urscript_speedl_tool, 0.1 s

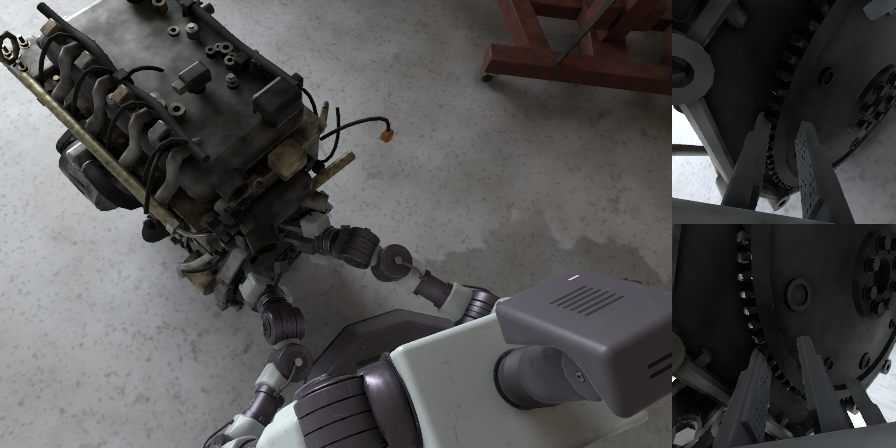R -34 1112 448, -73 57 39, 27 75 -60, 25. L -110 1144 367, -38 56 74, 73 67 -13, 24. Camera 1416, 8 92 39, 100 -8 0

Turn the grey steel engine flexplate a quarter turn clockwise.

speedl(in_tool([0.012, -0.002, -0.001, 0.00, -0.12, 0.05]), a=5) # right
rq_move(255) # right
speedl(in_tool([0.011, -0.003, -0.002, -0.04, -0.02, 0.12]), a=5) # left
rq_move(255) # left
